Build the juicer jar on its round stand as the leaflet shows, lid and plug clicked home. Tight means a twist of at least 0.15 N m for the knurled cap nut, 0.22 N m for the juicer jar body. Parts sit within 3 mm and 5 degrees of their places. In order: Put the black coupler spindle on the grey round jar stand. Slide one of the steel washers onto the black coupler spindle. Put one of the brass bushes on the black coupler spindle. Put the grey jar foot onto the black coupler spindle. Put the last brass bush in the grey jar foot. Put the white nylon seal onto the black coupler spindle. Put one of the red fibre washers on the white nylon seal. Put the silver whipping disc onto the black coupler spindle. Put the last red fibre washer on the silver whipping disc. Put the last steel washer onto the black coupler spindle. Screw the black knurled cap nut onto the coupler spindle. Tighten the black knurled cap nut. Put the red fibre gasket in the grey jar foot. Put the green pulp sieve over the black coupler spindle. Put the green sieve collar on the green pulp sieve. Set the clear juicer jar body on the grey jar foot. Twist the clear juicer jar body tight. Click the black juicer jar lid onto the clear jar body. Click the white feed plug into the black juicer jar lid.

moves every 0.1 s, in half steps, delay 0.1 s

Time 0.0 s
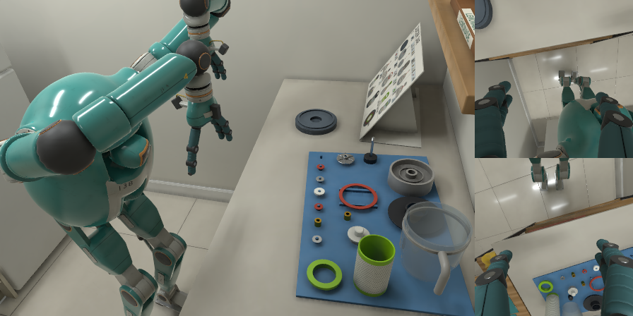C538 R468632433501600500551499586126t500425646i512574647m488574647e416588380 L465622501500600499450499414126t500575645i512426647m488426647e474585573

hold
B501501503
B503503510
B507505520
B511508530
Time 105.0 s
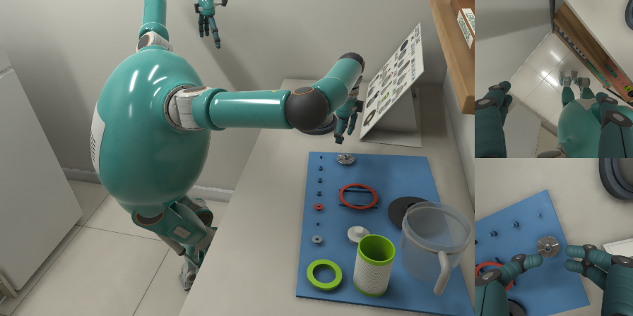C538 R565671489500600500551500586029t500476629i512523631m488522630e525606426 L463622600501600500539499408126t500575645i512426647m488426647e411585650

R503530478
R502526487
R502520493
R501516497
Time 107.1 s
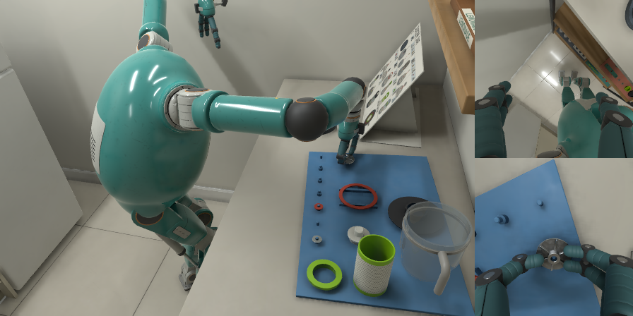C538 R566686485500600500551500586023t500479629i512519630m488519630e525612424 L463622600501600500539499408126t500575645i512426647m488426647e411585650

Rt500503500i500495500m500496500
Rt500503500i500495500m500496500
Rt500503500i500495500m500496500
Rt500504500i500495500m500496500
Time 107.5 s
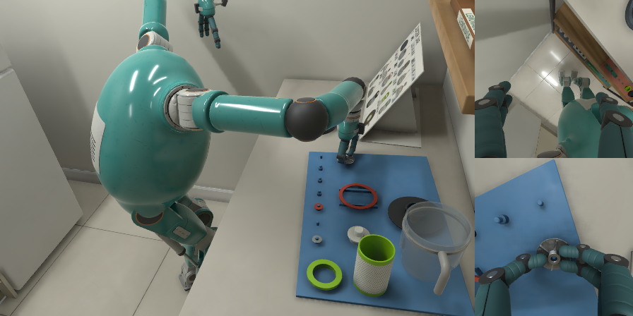C538 R566686485500600500551500586015t500482629i512514630m488515630e525612424 L463622600501600500539499408126t500575645i512426647m488426647e411585650

Rt500504500i500495500m500496500
Rt500499500i500495500m500496500
Rt500500499i500499500m500499500
Rt500503498i500499499m500499499
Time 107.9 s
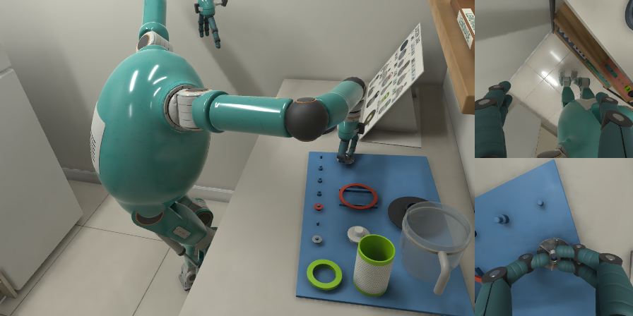C538 R566686485500600500551500586009t500484630i512509631m488511631e525611424 L463622600501600500539499408126t500575645i512426647m488426647e411585650

Rt500506497i500498498m500498498
Rt500507496i500496497m500496497
Rt500506497
Ri500494497m500494497
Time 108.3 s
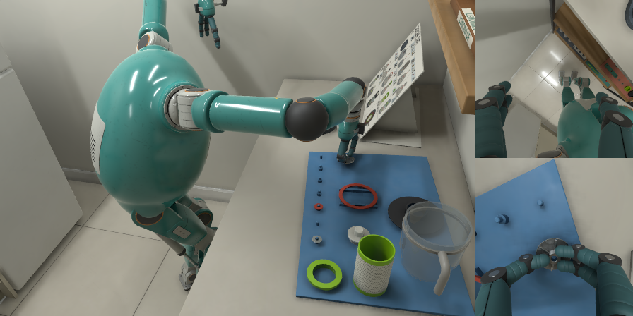C538 R566686485500600500551500586008t500486629i512510631m488511630e525611424 L463622600501600500539499408126t500575645i512426647m488426647e411585650

Rt500506498
hold
hold
R500484500
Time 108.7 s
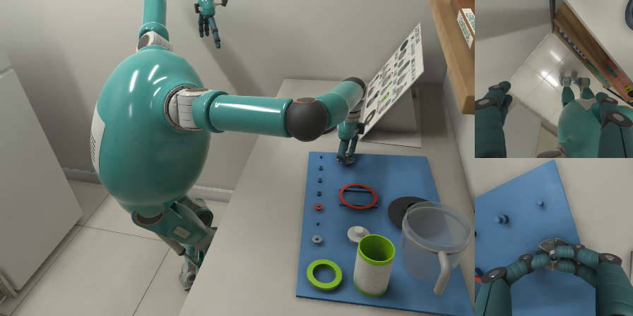C538 R566686485500600500551500586008t500486629i512510631m488511630e525611424 L463622600501600500539499408126t500575645i512426647m488426647e411585650

R499468504e498484501
R496448525e506480511
R491438548e513480525 Le497498499
R486440568500502500500e523486541
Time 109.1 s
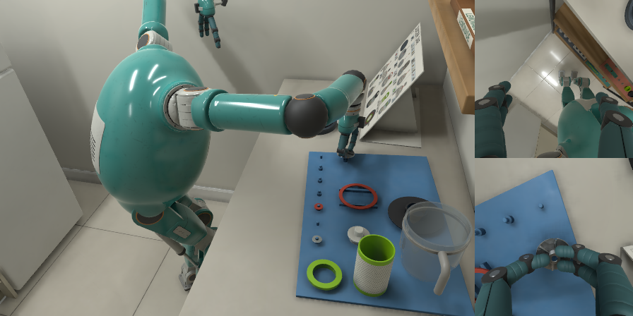C538 R565678488500600500551500586007t500486629i512510631m488512631e526608426 L463622600501600500539499408126t500575645i512426647m488426647e411584650

R484442584e528484556
R483446591
R481454591500502500500
R480462594
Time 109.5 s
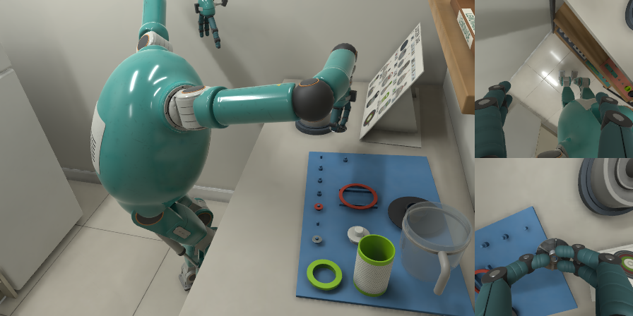C538 R562667504500600500551500586007t500486629i512510631m488512631e531605436 L463622600501600500539499408126t500575645i512426647m488426647e411584650

R481464598
R479468598500502500500e521484586
R479474598e516484588
R480486600e512492591
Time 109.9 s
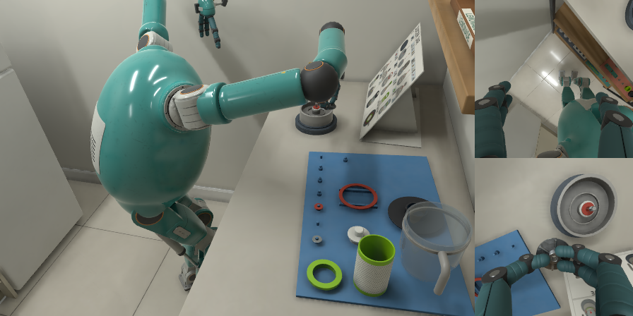C538 R557658528500600500553500585007t500486629i512510631m488512631e537602458 L463622600501600500539499408126t500575645i512426647m488426647e411584650

R481500593e509500586
R486518564
R492532532
R498530511
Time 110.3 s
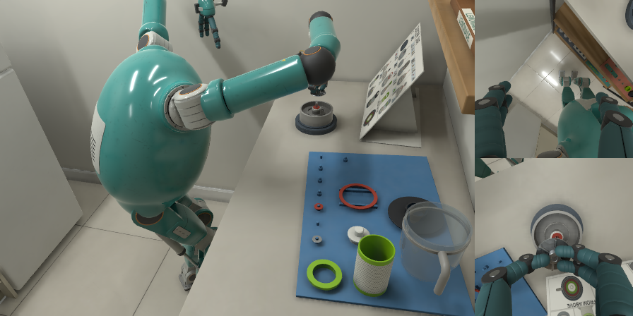C538 R553658544500600500553501585007t500486629i512510631m488512631e538602470 L463622601501600500539499408126t500575645i512426647m488426647e411584650

R501518502
R500508500
R500504500
R500502500500502500500
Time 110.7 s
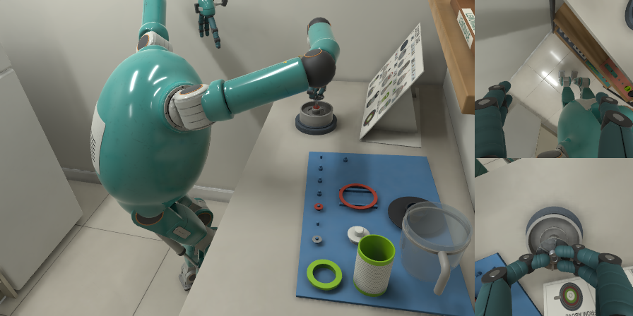C538 R553663545500600500553500585007t500486629i512510631m488512631e539605472 L463622600501600500539499408126t500575645i512426647m488426647e411584650

hold
hold
R498508501
R498514501
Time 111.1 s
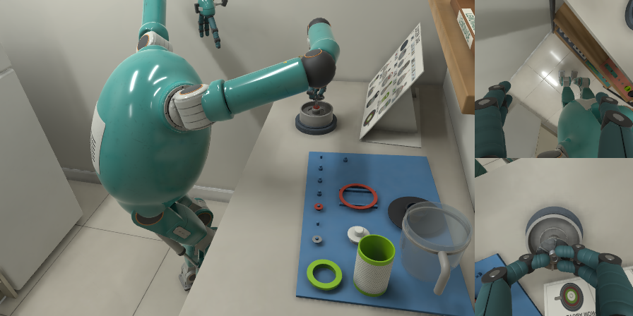C538 R553663545500600500554500584007t500486629i512510631m488512631e539605472 L463622600501600500539499408126t500575645i512426647m488426647e411584650

R500514500
R501508497
R503506497t500505498i500493495
R503506497
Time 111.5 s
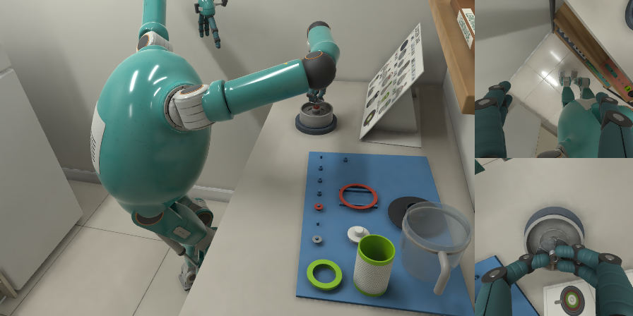C538 R553666545500600500554500584007t500486629i512510631m488512631e539606472 L463622600501600500539499408126t500575645i512426647m488426647e411584650

R502506499
R500504500
hold
hold
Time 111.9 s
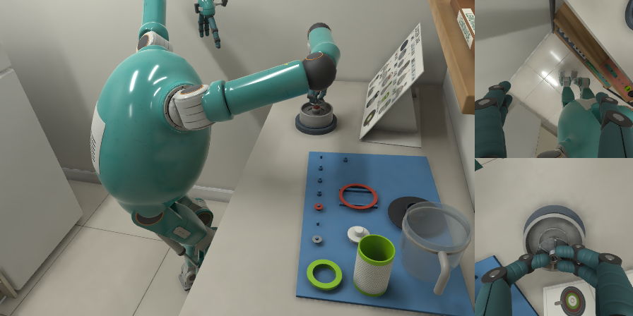C538 R553667545500600500554500584007t500486629i512510631m488511630e539607471 L463622600501600500539499408126t500575645i512426647m488426647e411584650

hold
R498502501
R498506501
R500510500
R500516500
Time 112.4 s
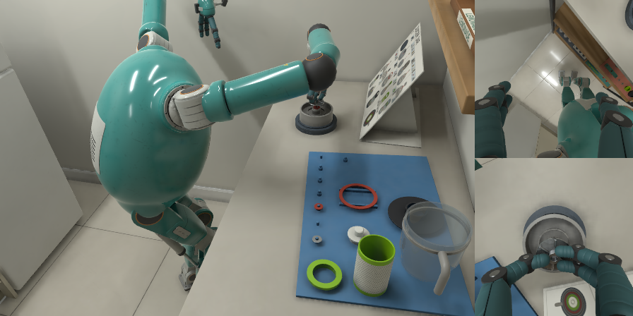C538 R553668545500600500554500584007t500486629i512510631m488511630e539607471 L463622600501600500539499408126t500575645i512426647m488426647e411584650

R500520500
R500520500
R500512500
hold
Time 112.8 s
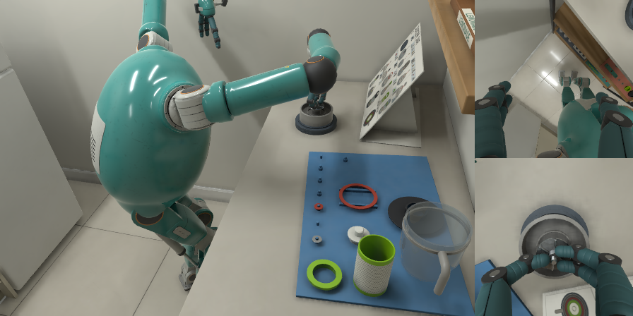C538 R553672545500600500554500584007t500486629i512510631m488511630e540609471 L463622600501600500539499408126t500575645i512426647m488426647e411584650

hold
Rt500504499i500495497m500495498
Rt500501500i500498499m500498499
Rt500499500i500501500m500501500
Rt500498500i500502500m500503500
Rt500497500i500504500m500504500
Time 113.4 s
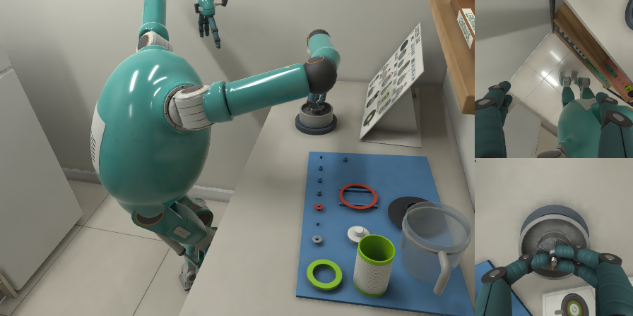C538 R553672545500600500554500584008t500485630i512510631m488512631e540609471 L463622600501600500539499408126t500575645i512426647m488426647e411584650

Rt500495500i500505500m500505500
Rt500495500i500509500m500506500
Ri500507500m500505500
hold
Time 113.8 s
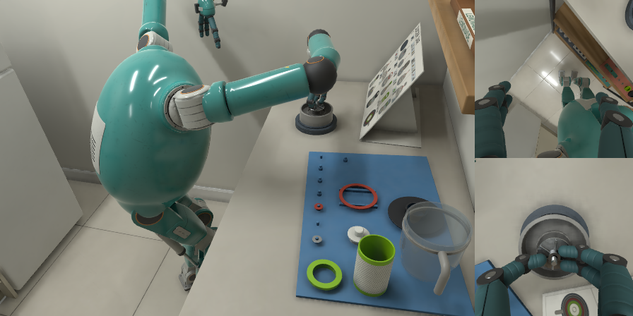C538 R553672545500600500554500584021t500480630i512517631m488518631e540609471 L463622600501600500539499408126t500575645i512426647m488426647e411584650

R500502500
hold
hold
hold
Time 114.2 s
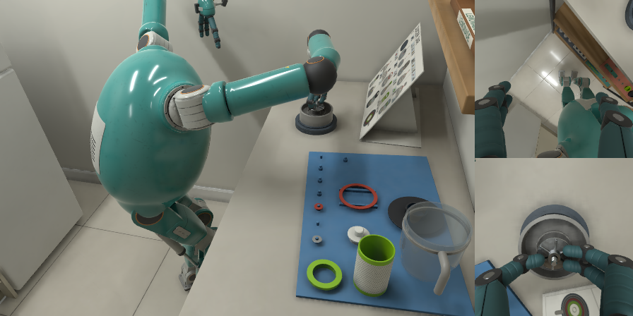C538 R553672545500600500554500584024t500479630i512520631m488520631e540609471 L463622600501600500539499408126t500575645i512426647m488426647e411584650

hold
R500490500
R500480500
R502472499
R500472500
R501474502e496482499
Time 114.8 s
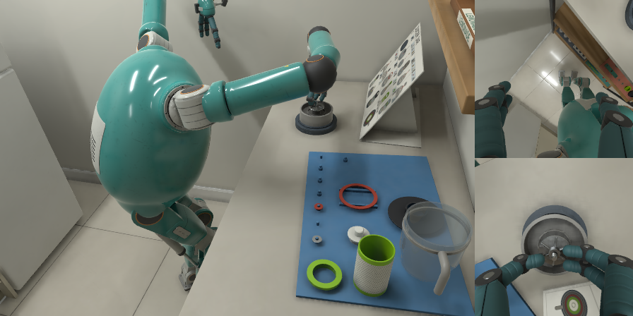C538 R553668545500600500554500584024t500479630i512520631m488520631e539607471 L463622600501600500539499408126t500575645i512426647m488426647e411584650

R500482500
R500492500
hold
hold
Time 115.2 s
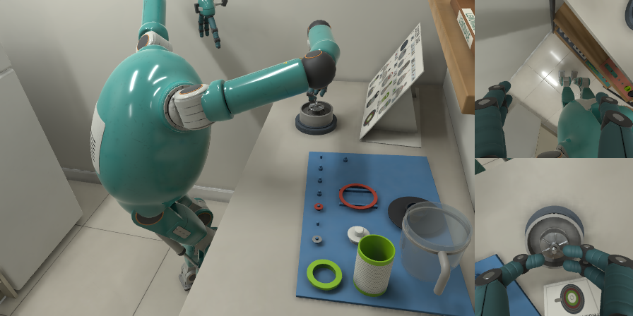C538 R553665545500600500554500584024t500479630i512520631m488520631e539605471 L463622600501600500539499408126t500575645i512426647m488426647e411584650

Rt500497502i500503502m500504502
Rt500478510i500522511m500522511
Rt500448509i500553511m500553511
Rt500432496i500570497m500570497
Rt500443486i500558486m500558486
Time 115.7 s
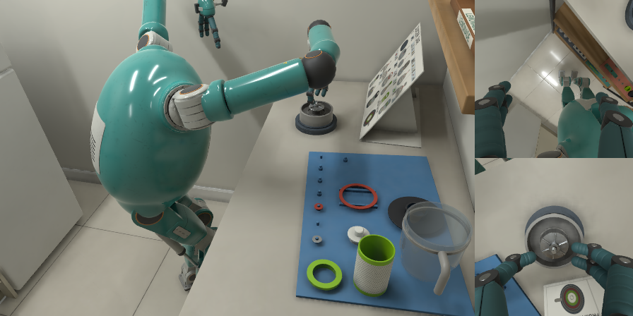C538 R553665545500600500554500584097t500443642i512557645m488557645e539605471 L463622600501600500539499408126t500575645i512426647m488426647e411584650

hold
Rt500488492i500513492
Ri500504497m500504497
hold
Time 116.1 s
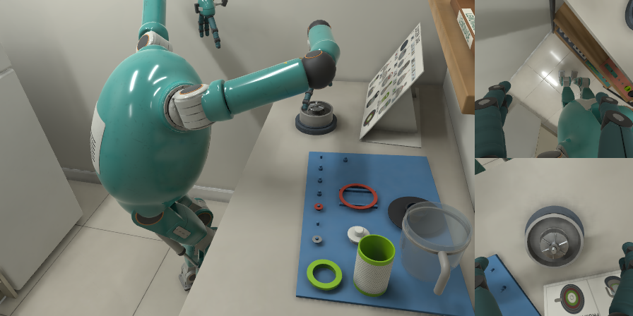C538 R553665545500600500554500584126t500399626i512602629m488602629e539605471 L463622600501600500539499408126t500575645i512426647m488426647e411584650

R500496500t500508507i500490506m500490506
R500488500t500512510i500487508m500487508
R499478496t500512510i500488508m500488508
R499470490t500512509i500489507m500489507
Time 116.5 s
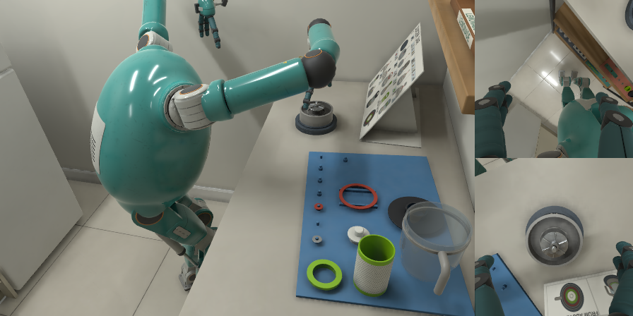C538 R553663545500600500553500584126t500407634i512592635m488592635e539605471 L463622600501600500539499408126t500575645i512426647m488426647e411584650

R496470476t500512508i500488508m500487508
R493478454t500513508i500487508m500487508
R492486439t500511505i500488506m500488506
R490492434500498500500t500509503i500487504m500489504
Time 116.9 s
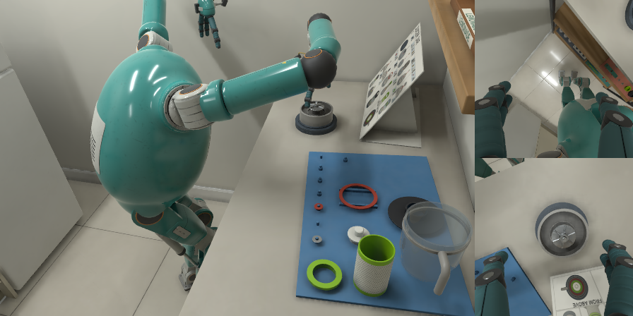C538 R552657536500600500554500584126t500424644i512577645m488576645e538602462 L463622600501600500539499408126t500575645i512426647m488426647e411584650

R489496432t500507501i500489502m500489502e487490432
R489500432i500487500m500487500
R487500432t500503500i500489500m500489500
R489502432t500508500i500489500m500489500
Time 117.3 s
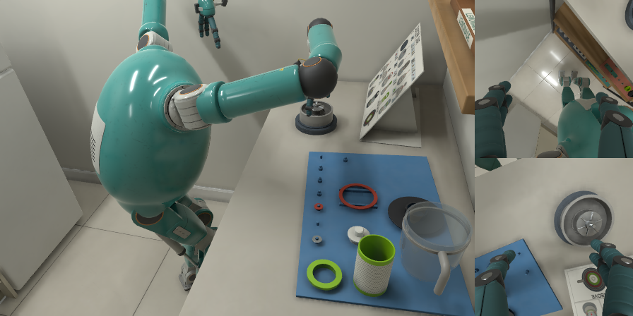C538 R550657523501600500553499585114t500431646i512562647m488562647e535601451 L463622600501600500539499408126t500575645i512426647m488426647e411584650

R489504432t500510500i500489500m500489500
R489506432t500510500i500489500m500489500
R489506432t500508500i500489500m500489500
R489506432t500508500i500489500m500489500
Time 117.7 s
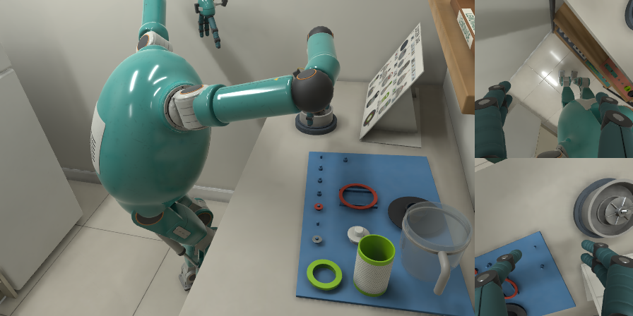C538 R547658508501600500553499585090t500442646i512549647m488549647e530601436 L463622600501600500539499408126t500575645i512426647m488426647e411584650

R489506432499498503500t500508500i500488500m500488500
R490508434t500509500i500488500m500488500
R490510434t500510500i500488500m500488500
R489510432500500500500t500510500i500488500m500488500
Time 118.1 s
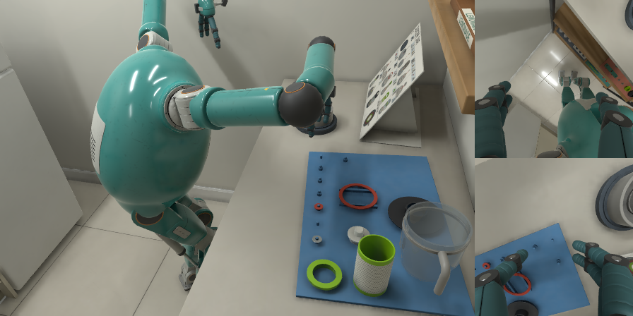C538 R545660493500600500552500586066t500452646i512535647m488535647e522602423 L463622600501600500539499408126t500575645i512426647m488426647e411584650

R489510432t500509500i500495500m500495500
R489510432t500511500i500495500m500495500
R490510434t500512500
R490512434t500505500i500498500m500498500
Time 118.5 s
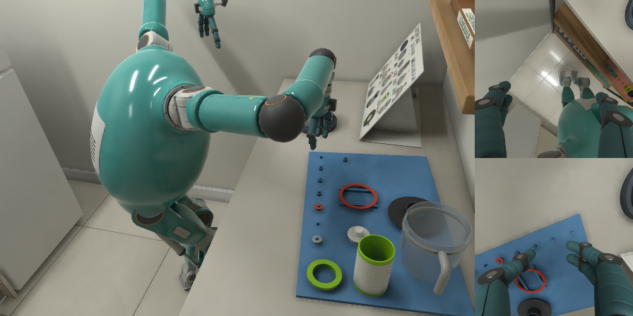C538 R543662478500600500552500585045t500465646i512526647m488527647e511602412 L463622600501600500539499408126t500575645i512426647m488426647e411584650

R488514434500498500500t500508498i500493498m500493498
R487514432t500505500i500500499m500499500
R489514432t500508498i500496499m500496499
R490516434t500501501i500503501m500503501
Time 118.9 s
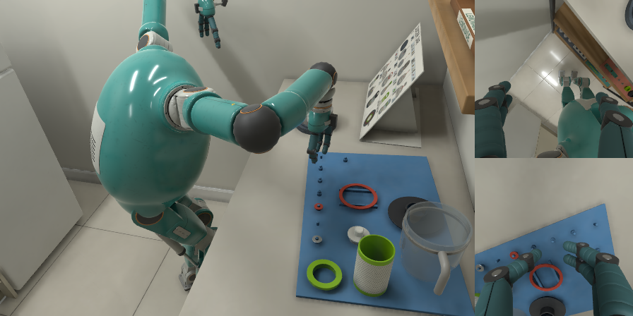C538 R540665463500600501551499586032t500473645i512523646m488523646e498601403 L463622600501600500539499408126t500575645i512426647m488426647e411584650

R490516436e447502476
R490518434t500498501e449504480
R490520434m500501500e447502482
R488524434
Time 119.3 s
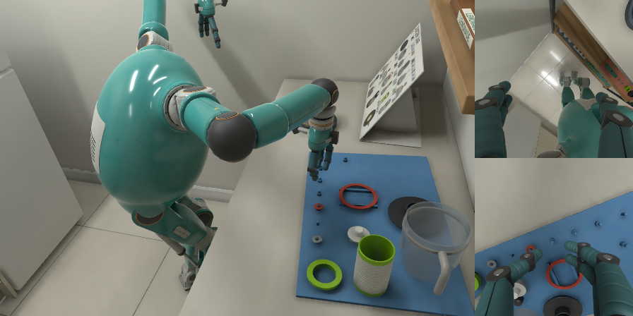C538 R538669448500600500551500586034t500474646i512524647m488525647e485601397 L463622600501600500539499408126t500575645i512426647m488426647e411584650

R490524442
R491528448
R493530462498498501500
R497528480
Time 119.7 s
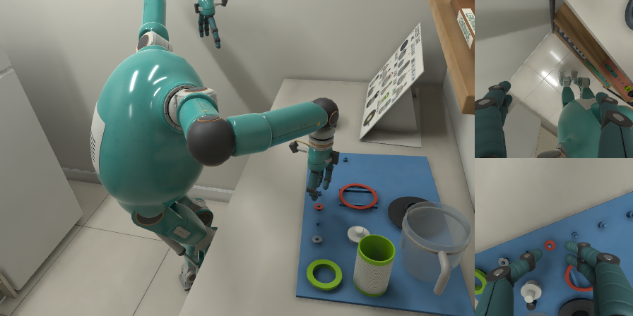C538 R536675436500600500551500586034t500474646i512525647m488525647e476601395 L463622600501600500539499408126t500575645i512426647m488426647e411584650

R499522492500500500500
R499516498
R500510500
R500506500
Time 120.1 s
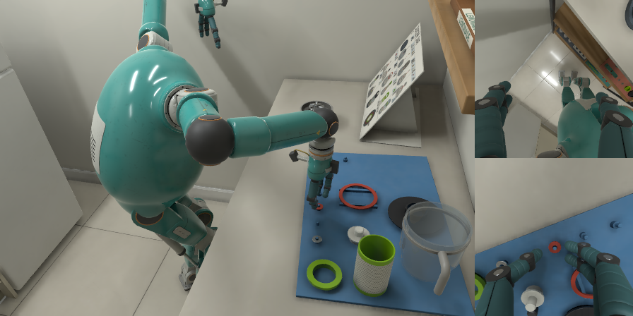C538 R536679434500600500551500586034t500474646i512525647m488525647e475600395 L463622600501600500539499408126t500575645i512426647m488426647e411584650

hold
hold
hold
R501514497
R501526497
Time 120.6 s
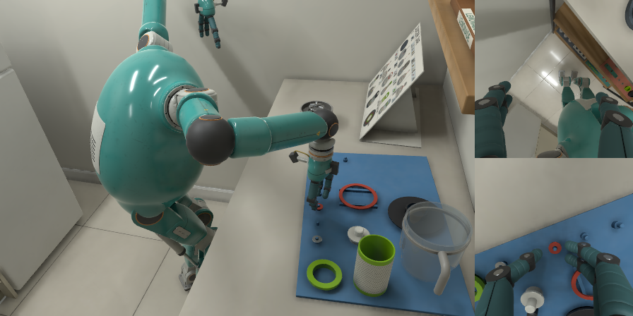C538 R536680434500600500551500586034t500474646i512525647m488525647e476600395 L463622600501600500539499408126t500575645i512426647m488426647e411584650

R501528497
R499524498
R499514498
hold
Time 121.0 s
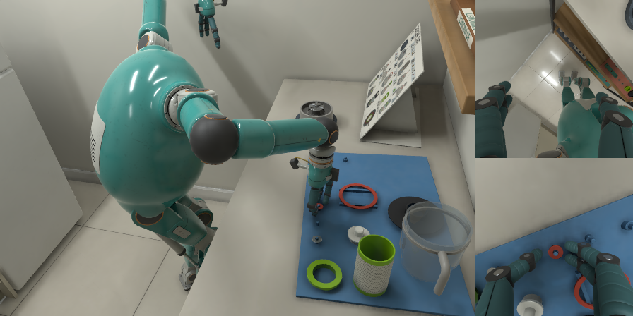C538 R536685433500600500551500586034t500474646i512525647m488525647e477600396 L463622600501600500539499408126t500575645i512426647m488426647e411584650

hold
Rt500506500i500495500m500495500
hold
Rt500506500i500495500m500495500
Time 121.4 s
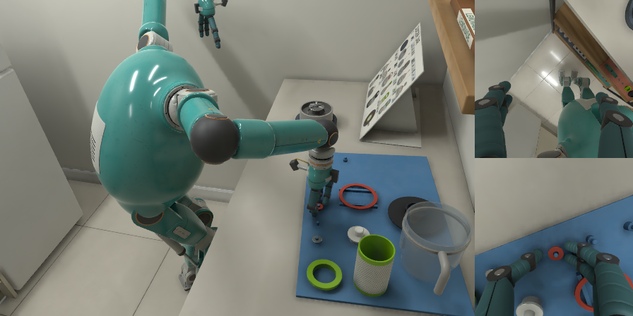C538 R536686433500600500551500586027t500478646i512522647m488522647e477600396 L463622600501600500539499408126t500575645i512426647m488426647e411584650

Rt500506500i500495500m500495500
Rt500506500i500495500m500495500
Rt500506500i500495500m500495500
Rt500506500i500495500m500494500
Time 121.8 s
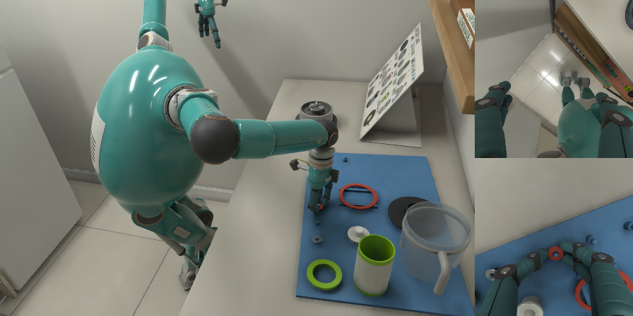C538 R536686433500600500551500586017t500484646i512517647m488518647e477600396 L463622600501600500539499408126t500575645i512426647m488426647e411584650

Rt500502499i500499499m500498499
Rt500506497i500496498m500496498
Rt500510495i500493497m500493497
Rt500512495i500491497m500491497
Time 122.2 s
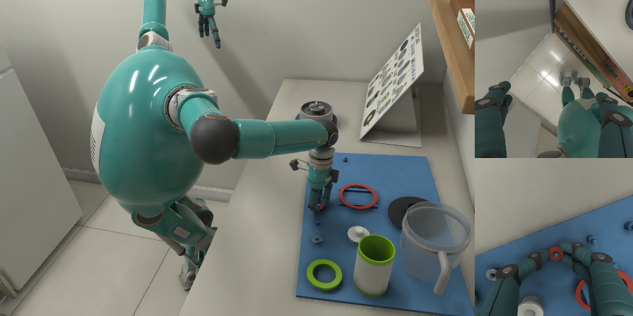C538 R536686433500600500551500586014t500486645i512516647m488517647e477600396 L463622600501600500539499408126t500575645i512426647m488426647e411584650

hold
Rt500510496
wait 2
R501484502
R500468506
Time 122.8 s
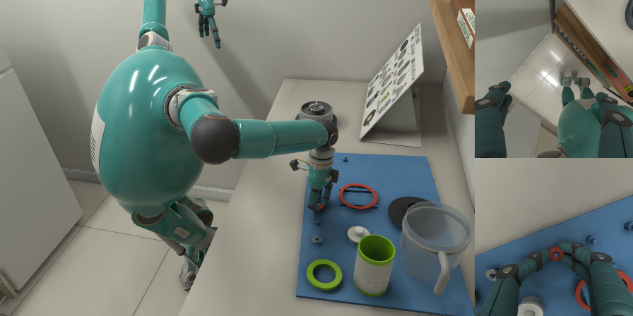C538 R536686433500600500551500586013t500486645i512516646m488517647e477600396 L463622600501600500539499408126t500575645i512426647m488426647e411584650

R504454530e504506499
R510446558e527510503
R515448580
R516454590500502500500
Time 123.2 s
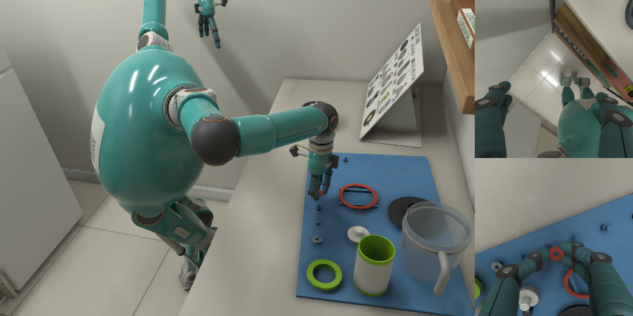C538 R537676440500600500551500586013t500486645i512516646m488517647e479601396 L463622600501600500539499408126t500575645i512426647m488426647e411585650

R517458598
R516462600
R516464600
R518466600
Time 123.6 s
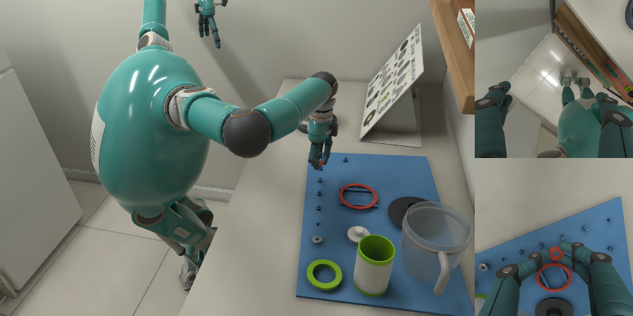C538 R540667461500600500551500586013t500486645i512516646m488517647e495602401 L463622600501600500539499408126t500575645i512426647m488426647e411585650

R516470600500502500500
R516470600e580496567
R516472600e574492574
R516472602e567490578
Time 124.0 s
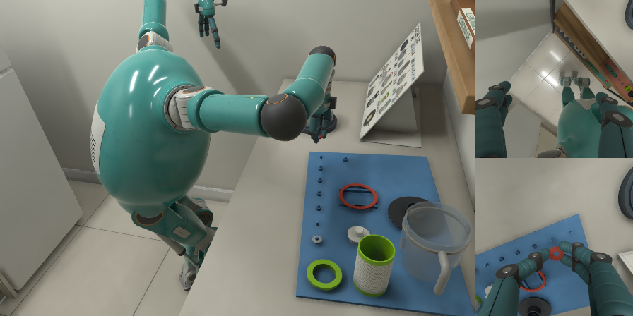C538 R543660483500600500552500585013t500486645i512516646m488517647e513602414 L463622600501600500539499408126t500575645i512426647m488426647e411584650

R516474602e561488585
R516476602
R516478602
R516482602502502499500
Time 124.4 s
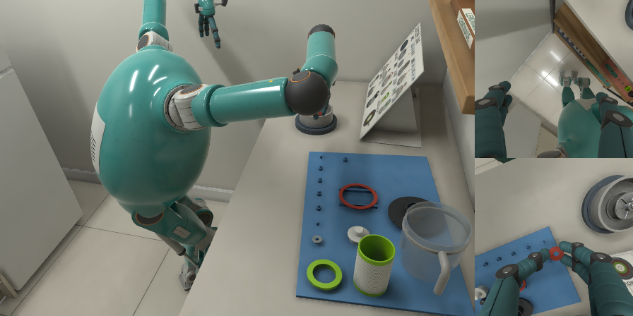C538 R547654506500600500552500585013t500486645i512516646m488517647e527599433 L463622600501600500539499408126t500575645i512426647m488426647e411584650

R516482602
R516486602
R517492604e519494604
R515502598499500498500e511494600
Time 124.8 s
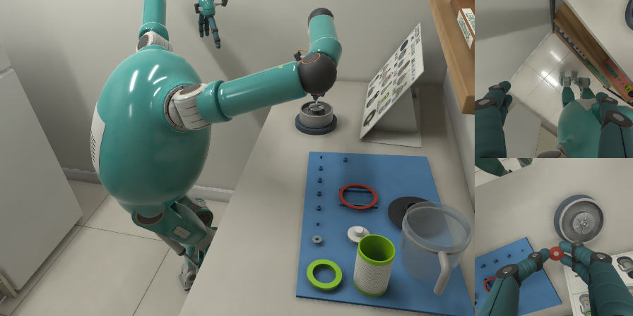C538 R550650528499600500553500585013t500486645i512516646m488517647e535599455 L463622600501600500539499408126t500575645i512426647m488426647e411584650

R510518571
R507532538
R504526511
R501516502
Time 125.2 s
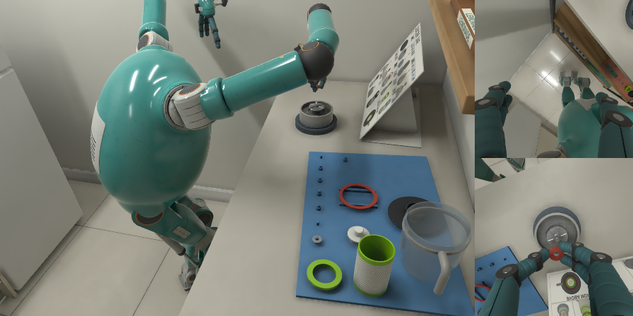C538 R553653544500600499553501585013t500486645i512516646m488517647e537600471 L463622601501600500539499408126t500575645i512426647m488426647e411584650

R500508500
R500506500
hold
hold
